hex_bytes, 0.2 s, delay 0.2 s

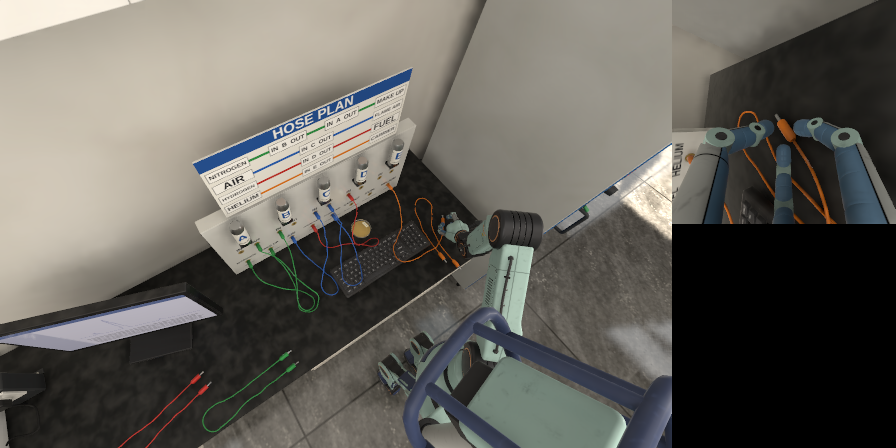R 507 1178 627, -1 65 76, 0 76 -65, 27, tips 0 -22 146, 19 10 146, -19 10 146. Base. Camera 1216, 1 89 46, 100 -1 0

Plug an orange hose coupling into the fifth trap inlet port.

800800800800800800CE3800800800800800800800800800800800800
